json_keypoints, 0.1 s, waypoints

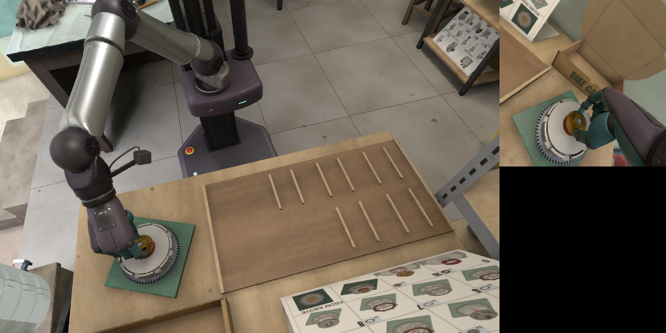R 645 -277 89, 1 0 -100, 100 4 1, 15, tips 11 26 125, 21 70 126, 7 44 69, -10 40 61, -21 40 55. Camera 911 -68 689, -53 11 -84, 29 95 -6
{"arm": {"points": [644.1, -276.6, 209.3, 627.3, -277.3, 89.1, 662.6, -275.8, 89.4], "thumb": [10.6, 26.3, 124.5], "index": [21.2, 69.6, 125.9], "middle": [6.7, 43.6, 68.6], "ring": [-9.6, 40.4, 61.1], "little": [-21.0, 39.8, 55.4]}}

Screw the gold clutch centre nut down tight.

{"arm": {"points": [645.1, -274.3, 209.2, 634.9, -274.6, 89.2, 655.3, -273.6, 89.2], "thumb": [18.4, 60.7, 111.5], "index": [20.0, 39.7, 113.6], "middle": [6.7, 43.8, 64.6], "ring": [-9.7, 41.1, 57.3], "little": [-20.9, 40.2, 52.7]}}
